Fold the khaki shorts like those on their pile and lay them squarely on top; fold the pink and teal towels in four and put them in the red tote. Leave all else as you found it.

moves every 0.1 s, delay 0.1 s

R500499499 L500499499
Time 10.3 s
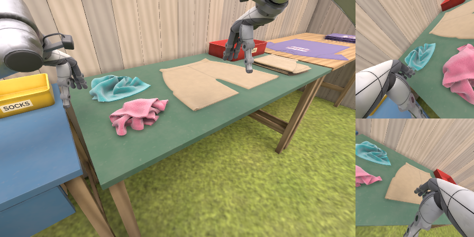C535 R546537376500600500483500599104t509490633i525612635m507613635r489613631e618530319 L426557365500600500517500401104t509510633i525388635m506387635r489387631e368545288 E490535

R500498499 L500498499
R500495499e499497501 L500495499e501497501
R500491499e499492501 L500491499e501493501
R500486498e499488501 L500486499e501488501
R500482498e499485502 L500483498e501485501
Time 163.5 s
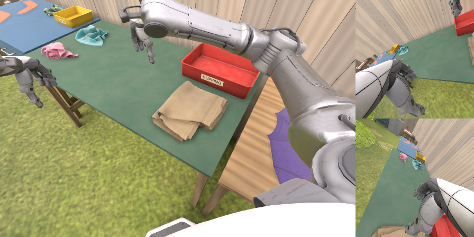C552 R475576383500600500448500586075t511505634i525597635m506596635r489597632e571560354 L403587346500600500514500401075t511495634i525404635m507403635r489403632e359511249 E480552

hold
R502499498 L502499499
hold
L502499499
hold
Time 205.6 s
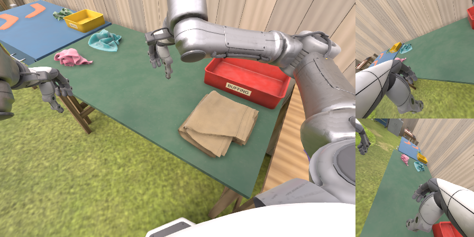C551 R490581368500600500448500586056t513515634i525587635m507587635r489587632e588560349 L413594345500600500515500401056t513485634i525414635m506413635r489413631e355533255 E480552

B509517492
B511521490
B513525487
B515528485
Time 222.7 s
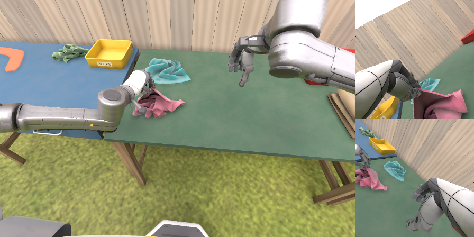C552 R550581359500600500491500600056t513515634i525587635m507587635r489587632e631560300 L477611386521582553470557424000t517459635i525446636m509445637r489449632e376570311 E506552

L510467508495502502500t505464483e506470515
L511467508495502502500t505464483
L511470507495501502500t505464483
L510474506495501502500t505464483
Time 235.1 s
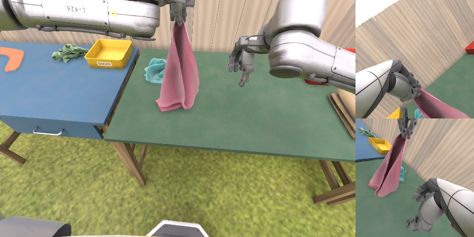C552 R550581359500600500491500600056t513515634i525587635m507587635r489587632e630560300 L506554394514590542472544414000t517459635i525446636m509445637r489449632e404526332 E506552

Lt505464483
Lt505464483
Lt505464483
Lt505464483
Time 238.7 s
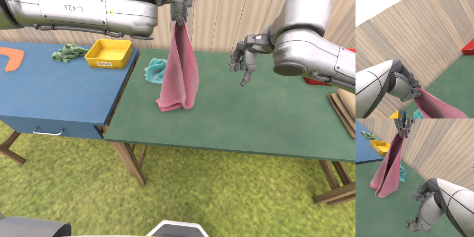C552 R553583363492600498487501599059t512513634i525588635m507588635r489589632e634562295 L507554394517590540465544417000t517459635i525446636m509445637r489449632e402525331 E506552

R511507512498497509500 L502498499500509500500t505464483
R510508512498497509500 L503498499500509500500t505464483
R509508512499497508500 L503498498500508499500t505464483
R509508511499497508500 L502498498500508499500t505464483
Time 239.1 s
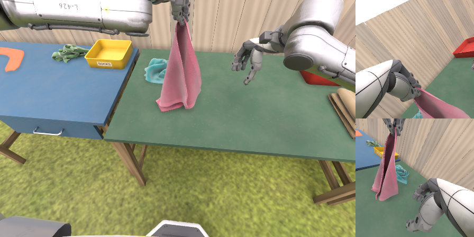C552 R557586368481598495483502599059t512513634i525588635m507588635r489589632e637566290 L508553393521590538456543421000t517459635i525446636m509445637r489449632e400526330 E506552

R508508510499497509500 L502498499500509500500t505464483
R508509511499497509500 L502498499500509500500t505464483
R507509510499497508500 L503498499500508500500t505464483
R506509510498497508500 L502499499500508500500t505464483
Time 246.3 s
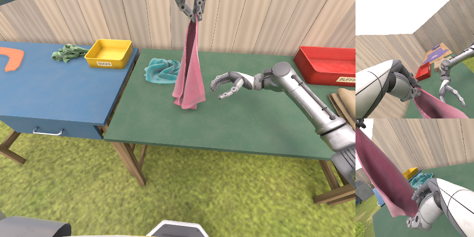C552 R543620382417547470466500594048t513518634i525583635m507583635r489584632e620600289 L518551392542590511413544476000t517459635i525446636m509446637r489449632e404520330 E506552

R483501491500503501500 Lt505464483
R483502492 Lt505464483
R482505493 Lt505464483
R482507493 Lt505464483
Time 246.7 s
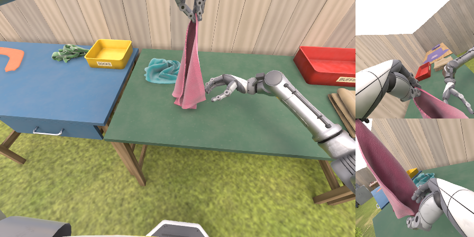C552 R535622379416546472469500595048t513518634i525583635m507583635r489584632e620603287 L518551393542590511413544476000t517459635i525446636m509446637r489449632e404520331 E506552

R484509493 Lt505464483
R487508494 Lt505464483
R490506496 Lt505464483
R493504497 Lt505464483
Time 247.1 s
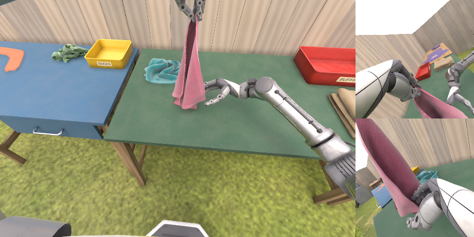C552 R530625378416546472469500595048t513518634i525583635m507583635r489584632e617606287 L518551393542590511413544476000t517459635i525446636m509446637r489449632e404520331 E506552

R496502498 Lt505464483
Lt505464483
Lt505464483
Lt505464483
Rt500501500i500499500r500498500 Lt505464483
Rt501504500i500495500m500496500r500495500 Lt505464483
Rr500495500 Lt505464483
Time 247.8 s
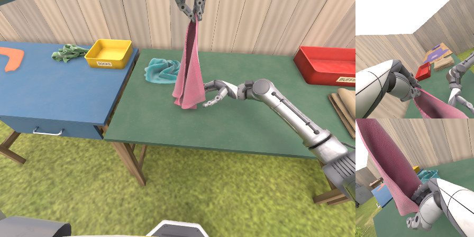C552 R529626377416546472469500595046t513519634i525581635m507582635r489582632e617606286 L518551393542590511413544476000t517459635i525446636m509446637r489449632e404520331 E506552

Rt501504500i500495500m500496500r500494500 Lt505464483
Rt501503500i500495500m500496500r500494500 Lt505464483
Rt500503500i500495500m500496500r500494500 Lt505464483
Rt500503500i500495500m500496500r500494500 Lt505464483
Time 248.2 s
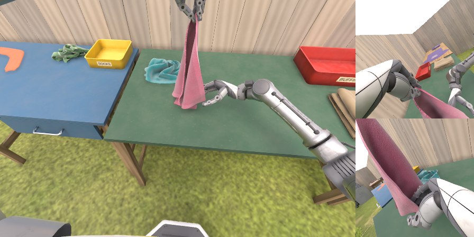C552 R529626377416546472469500595036t514524634i525575635m507577635r489574632e617606286 L518551393542590511413544476000t517459635i525446636m509446637r489449632e404520331 E506552

Rt500503501i500495500m500496501r500494500 Lt505464483
Rt501503500i500495500m500496500r500494500 Lt505464483
Rt501504500i500495500m500495500r500494500 Lt505464483
Rt501505500i500495500m500495500r500494500 Lt505464483
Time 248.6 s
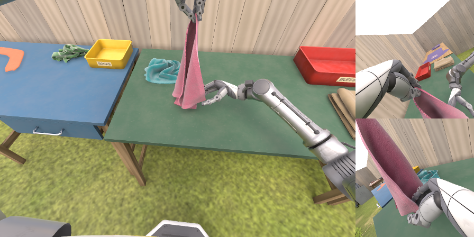C552 R529626377416546472469500595026t515527634i525569636m507572635r489567632e617606286 L518551393542590511413544476000t517459635i525446636m509446637r489449632e404520331 E506552

Ri500495500m500495500r500494500 Lt505464483
Rt501504500i500495500m500495500r500494500 Lt505464483
Rt501505500i500494500m500495500r500494500 Lt505464483
Rt501505500i500494500m500495500r500494500 Lt505464483
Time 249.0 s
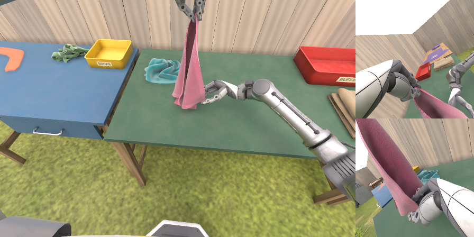C552 R529626377416546472469500595013t516534634i525561636m507565635r489559632e617606286 L518551393542590511413544476000t517459635i525446636m509446637r489449632e404520331 E506552

Rt501505500i500494500m500495500 Lt505464483
Rt501505500i500494500m500495500 Lt505464483
Rt501505500i500494499m500495500r500496499 Lt505464483
Rt501504500i500494499m500495500r500496500 Lt505464483
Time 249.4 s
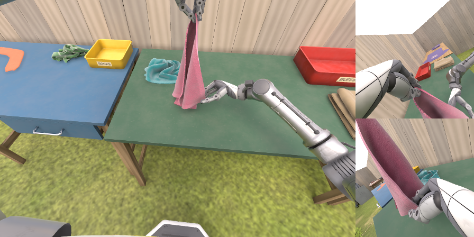C552 R529626377416546472469500595002t517539634i525555636m507558635r489554631e617606286 L518551393542590511413544476000t517459635i525446636m509446637r489449632e404520331 E506552

Rt501505500m500495500 Lt505464483
Rt501506500m500495500 Lt505464483
Rt501507500m500494500 Lt505464483
Rt501509497i498494498m499497498 Lt505464483
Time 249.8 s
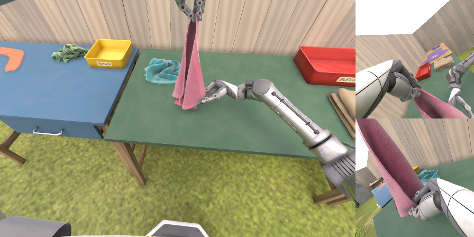C552 R529626377416546472469500595000t517539636i526555636m507555637r489552632e617606286 L518551393542590511413544476000t517459635i525446636m509446637r489449632e404520331 E506552

Rt503522492i496487495m499493496 Lt505464483
Rt504534485i494481491m499489494 Lt505464483
Rt505537483i494480490m499488494 Lt505464483
Rt505537483 Lt505464483
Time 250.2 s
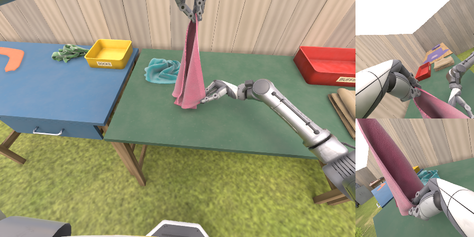C552 R529626377416546472469500595000t517542635i526553635m507554636r489552632e617606286 L518551393542590511413544476000t517459635i525446636m509446637r489449632e404520331 E506552

R499499499500501500500t505536483i493481491 Lt505464483
Rt504535483 Lt505464483
Rt504535483 Lt505464483
Rt505535483 Lt505464483
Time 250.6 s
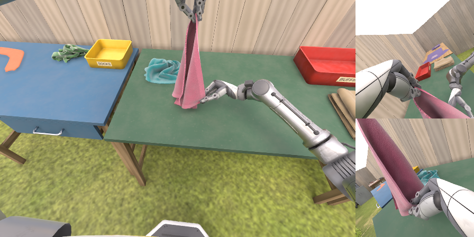C552 R529626377415546473469500595000t517542635i526553635m506554636r489552632e617606286 L518551393542590511413544476000t517459635i525446636m509446637r489449632e404520331 E506552

Rt505535483 Lt505464483
Rt505535483 Lt505464483
Rt505535483 Lt505464483
Rt505535483 Lt505464483
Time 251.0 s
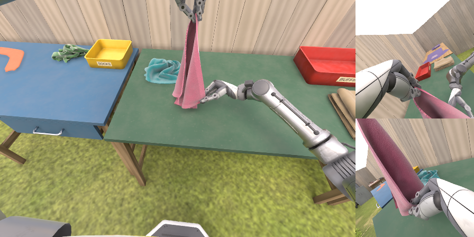C552 R529626377415546473469500595000t517542635i526553635m506554636r489552632e617606286 L518551393542590511413544476000t517459635i525446636m509446637r489449632e404520331 E506552

R499500499t505535483 Lt505464483
Rt505535483 Lt505464483
Rt505535483 Lt505464483
Rt505535483 Lt505464483
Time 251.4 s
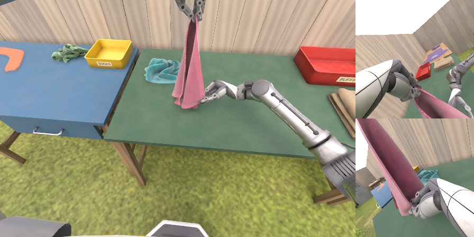C552 R529626377415546473469500595000t517542635i526553635m506554636r489552632e617606286 L518551393542590511413544476000t517459635i525446636m509446637r489449632e404520331 E506552

Rt505535483 Lt505464483
Rt505535483 Lt505464483
R499499499499500500500t505535483 Lt505464483
Rt505535483 Lt505464483
Rt505535483 Lt505464483
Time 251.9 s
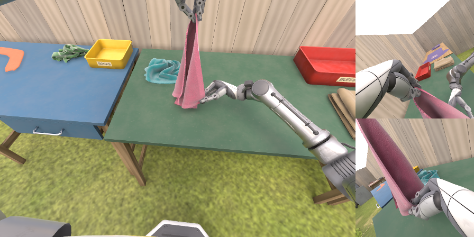C552 R529626377415546472469501595000t517542635i526553635m506554636r489552632e617606287 L518551393542590511413544476000t517459635i525446636m509446637r489449632e404520331 E506552

Rt505535483 Lt505464483
Rt505535483 Lt505464483
Rt505535483 Lt505464483
Rt505535483 Lt505464483
Rt505535483 Lt505464483
Rt505535483 Lt505464483
R502496498501501499500t505535483 L496498498500498500500t505464483
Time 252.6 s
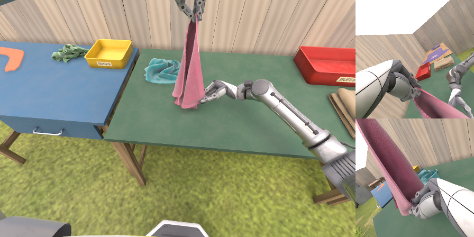C552 R529626377415546472469501595000t517542635i526553635m506554636r489552632e617606287 L518551393542590511413544476000t517459635i525446636m509446637r489449632e404520331 E506552

R504493496502502498500t505535483 L493498497499497500500t505464483
R508488495503502496500t505535483 L489497495499495500500t505464483
R511485494503503494500t505535483e515487497 L486496494498493499500t505464483e490486490
R513481494504504493500t505535483e518483496 L482496494498490499500t505464483e488482486
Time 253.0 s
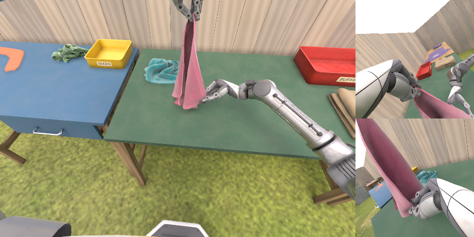C552 R531623377417550476472499596000t517542635i526553635m506554636r489552632e622603284 L515551392542590512415543471000t517459635i525446636m509446637r489449632e400516327 E506552

R513478493504505492500t505535483e518484495 L480497494498489500500t505464483e487481485
R513476493504505491500t505535483 L479498493497489500500t505464483e488481484
R512475493505504491500t505535483 L480498493497489499500t505464483
R512475494505504492500t505535483 L481499493497489499500t505464483
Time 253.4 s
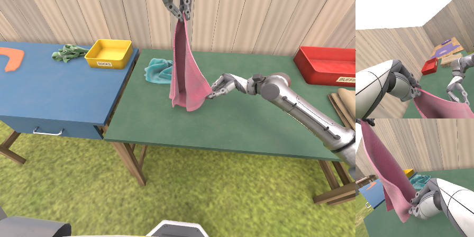C552 R538613374423563486479496598000t517542635i526553635m506554636r489552632e629597282 L505550390540590515422543454000t517459635i525446636m509446637r489449632e394507320 E506552

R512475494505505492500t505535483 L482500492497489499500t505464483
R511474494505505491500t504535483 L483501492497489499500t505464483
R510474494504504491500t504535483 L483502492497489499500t505464483
R509473494504504492500t504535483 L483502492497489499500t505464483
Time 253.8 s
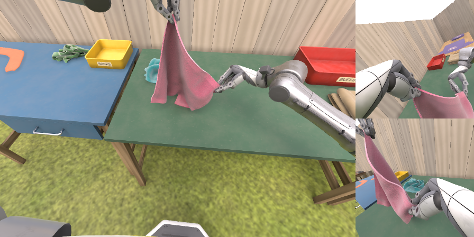C552 R544603373431573496485491599000t517542635i526553635m506554636r489552632e634591280 L498550388539590518431541440000t517459635i525446636m509446637r489449632e387508315 E506552

R508473494505504492500t504535483 L484502492497489499500t505464483
R508472494505505491500t504535483 L486502492497489499500t505464483
R508472495505505491500t504535483 L486502492497489499500t505464483
R508471495504504491500t504535483 L486503492497489499500t505464483e492504494
